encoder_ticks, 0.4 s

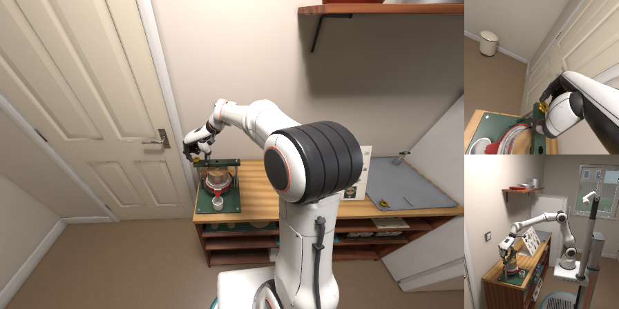R joints -14 14 97 23 60 -90, 599 258 251, 0 1 -100, 39 92 1, 30, tips 22 33 177, 23 106 179, 9 62 105, -14 57 94, -30 56 84. Torso joints 519. Base. Camera 25 150 774, 75 -7 -65, -9 -100 0
1893,2208,3153,2307,2732,1023,30,22,33,177,23,106,179,9,62,105,-14,57,94,-30,56,84,519,0,0,2048

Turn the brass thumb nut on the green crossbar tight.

1908,2266,3075,2284,2761,1021,26,22,33,177,22,96,177,9,62,105,-14,57,94,-30,56,84,519,0,0,2047
